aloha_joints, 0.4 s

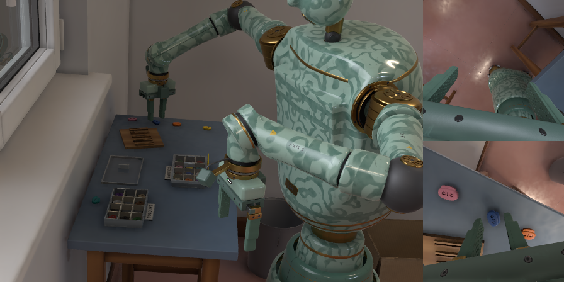R joints 80 101 -98 91 114 -70 83, 302 -635 28, 1 0 -100, -97 -24 -1, 34. L joints 103 61 -86 116 132 -116 94, 455 280 190, -1 0 -100, 0 -100 0, 110. Torso joints 250. Base. Camera 963 1216 868, -39 -82 -42, -92 39 7
[1.803, 1.063, -1.507, 2.028, 2.303, -2.018, 1.637, 1.00, 1.391, 1.767, -1.715, 1.581, 1.986, -1.228, 1.453, 0.31, 0.250, 0.000, 0.000, 0.000]

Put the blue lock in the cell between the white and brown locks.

[1.803, 1.064, -1.507, 2.028, 2.303, -2.018, 1.637, 1.00, 1.379, 1.750, -1.737, 1.563, 1.980, -1.188, 1.409, 0.31, 0.250, 0.000, 0.000, 0.000]
